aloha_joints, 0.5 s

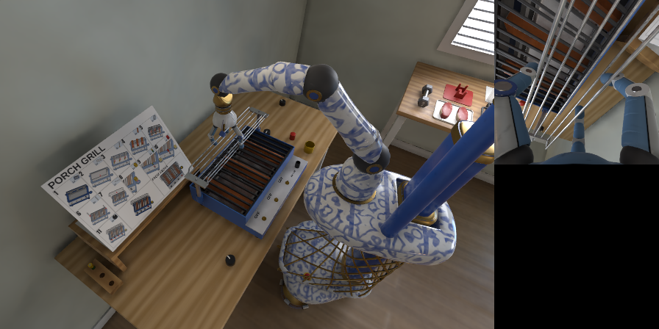R joints -12 36 -23 83 13 66 2, 574 -34 248, -4 -2 -100, 96 -26 -3, 95, tips 0 -68 146, 37 30 147, -40 30 147. Torso joints 580. Base. Camera 303 679 1020, 16 -61 -77, -96 -28 3
[-0.207, 0.637, -0.399, 1.446, 0.234, 1.147, 0.039, 0.67, 0.000, -0.068, 0.146, 0.037, 0.030, 0.147, -0.040, 0.030, 0.147, 0.580, 0.000, 0.000, 0.000]

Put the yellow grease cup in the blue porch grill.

[-0.208, 0.640, -0.400, 1.447, 0.233, 1.143, 0.041, 0.95, 0.000, -0.075, 0.146, 0.066, 0.038, 0.146, -0.066, 0.038, 0.146, 0.580, 0.000, 0.000, 0.000]
